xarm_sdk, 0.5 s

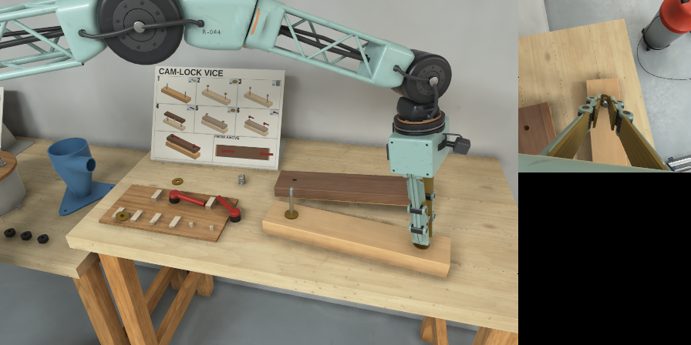R 1113 386 900, 19 -7 -98, -34 -94 1, 19. Camera 975 -330 1490, -25 80 -55, 96 27 -4
arm.set_servo_cartesian([1113.4, 385.9, 899.5, 179.7, -11.7, -20.0])
arm.set_gripper_position(93)

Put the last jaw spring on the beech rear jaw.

arm.set_servo_cartesian([1113.4, 385.9, 904.5, 179.7, -11.7, -20.0])
arm.set_gripper_position(171)
